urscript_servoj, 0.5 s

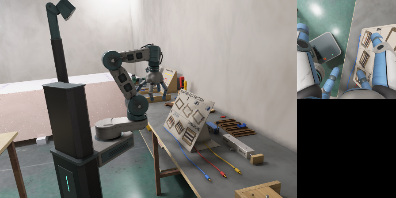R joints 44 -8 -32 127 -63 76 100, 366 -102 283, 13 16 -98, 30 -95 -12, 157, tips 0 -118 142, 93 0 158, 0 58 158, -41 0 157. Torso joints 573. Base. Camera -662 -866 597, 76 60 -25, 60 -79 -7
servoj([0.7744, -0.1429, -0.5531, 2.2212, -1.1073, 1.3345, 1.7415])
rq_move(5)
set_thumb([0.000, -0.118, 0.142])
set_index([0.093, 0.000, 0.158])
set_middle([0.000, 0.058, 0.158])
set_ring([-0.041, 0.000, 0.157])
set_torso([0.573])
set_base([0.000, 0.000, 0.0000])

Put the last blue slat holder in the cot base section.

servoj([0.7760, -0.1431, -0.5534, 2.2214, -1.1090, 1.3343, 1.7419])
set_thumb([0.000, -0.118, 0.143])
set_base([0.066, -0.010, -0.3100])
